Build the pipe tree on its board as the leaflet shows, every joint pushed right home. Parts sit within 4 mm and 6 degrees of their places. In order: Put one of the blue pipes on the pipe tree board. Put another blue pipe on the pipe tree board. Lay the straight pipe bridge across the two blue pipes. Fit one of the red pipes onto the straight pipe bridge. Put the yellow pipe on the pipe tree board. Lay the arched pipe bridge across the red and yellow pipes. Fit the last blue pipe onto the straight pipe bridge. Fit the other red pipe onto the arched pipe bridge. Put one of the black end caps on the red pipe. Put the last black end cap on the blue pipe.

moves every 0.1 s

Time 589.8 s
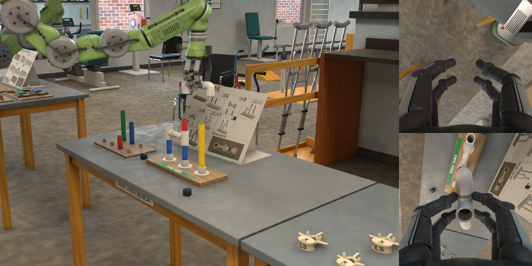C515 R498566680500600500549500587021t518481646i518518646m482518645r482481646e428528661 L329566839501600500464500407033t518525646i518475647m482476647r482524647e308530769

hold
hold
hold
hold
hold
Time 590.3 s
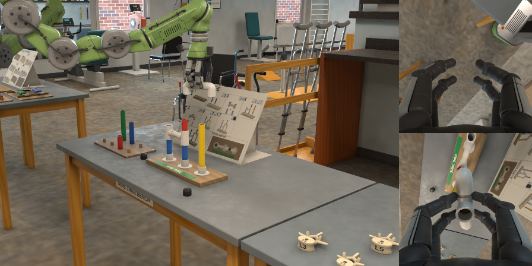C515 R499566679500600500549500587021t518481646i518518646m482518645r482481646e428528661 L330566838500600500464500407033t518525646i518475647m482476647r482524647e308530769

hold
hold
hold
hold
R500502498500503500500
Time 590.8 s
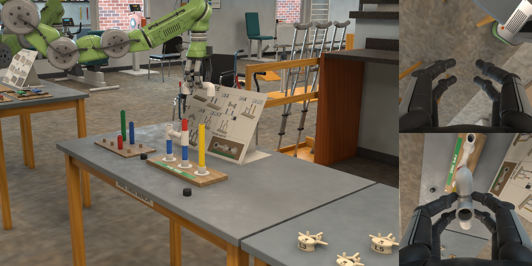C515 R499566680500600500549500587021t518481646i518518646m482518645r482481646e427528661 L330566838500600500464500407033t518525646i518475647m482476647r482524647e308530769

R501505499500507500500
R502508499500510500500e502504500
R502511498500513500500e502503500
R502513497500515500500e502505499
R502514497500514500500e501507500
